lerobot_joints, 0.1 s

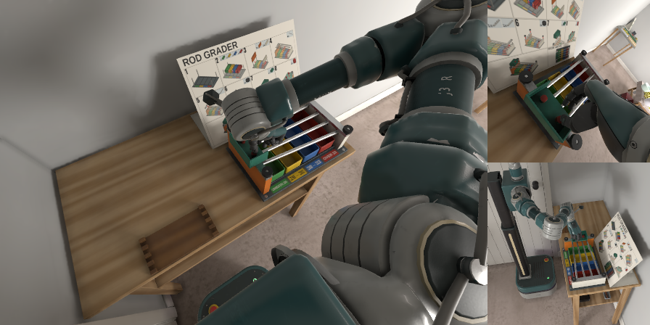R joints 108 63 -126 137 -120 96 -35, 379 -257 150, -1 9 -100, 36 -93 -9, 17, tips 15 31 124, 24 63 125, 6 63 125, -10 41 66, -22 40 59. Torso joints 703. Base. Head -32 59. Camera 106 -39 630, 44 -28 -85, -53 -85 0
{"j1.pos": 107.6, "j2.pos": 63.2, "j3.pos": -126.2, "j4.pos": 136.8, "j5.pos": -119.7, "j6.pos": 95.8, "j7.pos": -35.3, "grip.pos": 17, "thumb_x.pos": 15.1, "thumb_y.pos": 31.3, "thumb_z.pos": 124.1, "index_x.pos": 24.1, "index_y.pos": 62.9, "index_z.pos": 125.3, "middle_x.pos": 6.2, "middle_y.pos": 62.7, "middle_z.pos": 125.3, "ring_x.pos": -10.3, "ring_y.pos": 40.7, "ring_z.pos": 65.6, "little_x.pos": -21.9, "little_y.pos": 39.6, "little_z.pos": 58.9, "t1.pos": 703.0, "forward.pos": 0.0, "left.pos": 0.0, "turn_left.pos": 0.0, "pan.pos": -32.0, "tilt.pos": 58.6}

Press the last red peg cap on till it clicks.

{"j1.pos": 105.8, "j2.pos": 61.7, "j3.pos": -127.3, "j4.pos": 136.2, "j5.pos": -121.1, "j6.pos": 95.8, "j7.pos": -33.6, "grip.pos": 24, "thumb_x.pos": 18.1, "thumb_y.pos": 25.3, "thumb_z.pos": 126.3, "index_x.pos": 24.0, "index_y.pos": 62.2, "index_z.pos": 125.3, "middle_x.pos": 6.1, "middle_y.pos": 62.4, "middle_z.pos": 125.3, "ring_x.pos": -10.4, "ring_y.pos": 40.7, "ring_z.pos": 64.9, "little_x.pos": -21.6, "little_y.pos": 39.6, "little_z.pos": 59.1, "t1.pos": 702.2, "forward.pos": 0.0, "left.pos": 0.1, "turn_left.pos": 0.0, "pan.pos": -32.0, "tilt.pos": 58.6}
